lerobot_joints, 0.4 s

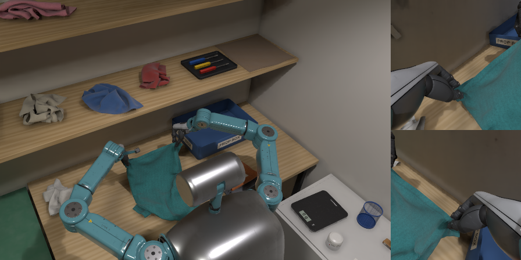R joints 112 43 -86 93 81 -63 50, 623 -148 170, -4 27 -96, 99 15 0, 0, tips 15 39 125, 22 50 126, 8 50 125. L joints 111 37 -86 92 78 -64 56, 624 103 169, -4 -27 -96, -99 15 0, 0, tips 14 -40 125, 21 -52 126, 3 -49 127. Torso joints 208. Base. Camera -444 472 1311, 63 -43 -65, -53 -84 4
{"right_j1.pos": 111.6, "right_j2.pos": 43.0, "right_j3.pos": -86.4, "right_j4.pos": 93.1, "right_j5.pos": 81.2, "right_j6.pos": -62.7, "right_j7.pos": 50.3, "right_grip.pos": 0, "right_thumb_x.pos": 15.3, "right_thumb_y.pos": 39.2, "right_thumb_z.pos": 125.2, "right_index_x.pos": 21.6, "right_index_y.pos": 50.4, "right_index_z.pos": 125.7, "right_middle_x.pos": 7.9, "right_middle_y.pos": 49.5, "right_middle_z.pos": 125.1, "left_j1.pos": 111.3, "left_j2.pos": 36.6, "left_j3.pos": -86.0, "left_j4.pos": 91.9, "left_j5.pos": 78.2, "left_j6.pos": -63.8, "left_j7.pos": 55.9, "left_grip.pos": 0, "left_thumb_x.pos": 14.0, "left_thumb_y.pos": -40.4, "left_thumb_z.pos": 125.3, "left_index_x.pos": 21.1, "left_index_y.pos": -51.8, "left_index_z.pos": 125.8, "left_middle_x.pos": 2.8, "left_middle_y.pos": -49.4, "left_middle_z.pos": 126.9, "t1.pos": 207.8, "forward.pos": 0.0, "left.pos": 0.0, "turn_left.pos": 0.0}

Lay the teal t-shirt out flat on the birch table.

{"right_j1.pos": 109.2, "right_j2.pos": 39.9, "right_j3.pos": -87.7, "right_j4.pos": 88.9, "right_j5.pos": 78.2, "right_j6.pos": -61.0, "right_j7.pos": 48.7, "right_grip.pos": 0, "right_thumb_x.pos": 19.9, "right_thumb_y.pos": 76.7, "right_thumb_z.pos": 105.4, "right_index_x.pos": 18.2, "right_index_y.pos": 25.3, "right_index_z.pos": 112.9, "right_middle_x.pos": 5.0, "right_middle_y.pos": 38.7, "right_middle_z.pos": 118.7, "left_j1.pos": 108.9, "left_j2.pos": 34.2, "left_j3.pos": -87.5, "left_j4.pos": 87.8, "left_j5.pos": 75.2, "left_j6.pos": -62.1, "left_j7.pos": 53.8, "left_grip.pos": 0, "left_thumb_x.pos": 19.7, "left_thumb_y.pos": -77.9, "left_thumb_z.pos": 105.9, "left_index_x.pos": 18.9, "left_index_y.pos": -28.3, "left_index_z.pos": 113.5, "left_middle_x.pos": 5.5, "left_middle_y.pos": -35.0, "left_middle_z.pos": 119.0, "t1.pos": 207.8, "forward.pos": 0.0, "left.pos": 0.1, "turn_left.pos": 0.0}
